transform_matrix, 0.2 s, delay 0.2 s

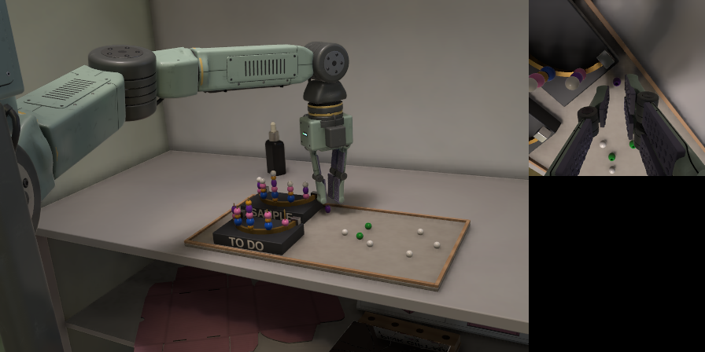R 853 -211 50, 0 0 -100, 61 -79 0, 17. Base. Camera -147 -409 431, 90 29 -32, 28 -96 -8
matrix: 0.795 0.607 -0.001 0.853 0.607 -0.795 0.004 -0.211 0.002 -0.004 -1.000 0.050; gripper: 0.017
base: 0.000 0.000 0.000

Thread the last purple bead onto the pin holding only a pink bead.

matrix: 0.795 0.606 -0.001 0.853 0.606 -0.795 0.004 -0.211 0.002 -0.004 -1.000 0.042
